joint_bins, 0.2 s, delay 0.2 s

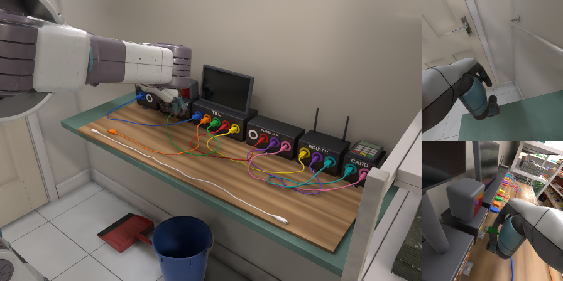R joints 80 -5 -99 61 -132 106 -18, 726 129 54, 28 -3 -96, 4 -100 4, 3, tips 25 41 133, 27 74 135, 8 56 78. L joints 102 64 -123 104 -132 84 -25, 623 534 109, 27 5 -96, 12 -99 -2, 15, tips 24 -33 133, 26 -84 135, 9 -54 93. Torso joints 557. Base. Camera -223 -839 730, 66 55 -51, 64 -77 0

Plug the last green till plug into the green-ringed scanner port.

128 128 128 128 128 128 128 0 127 125 130 126 132 130 128 128 128 128 128 128 128 128 128 128 33 128 128 128 128 128 128 128 128 128 128 128 128 128
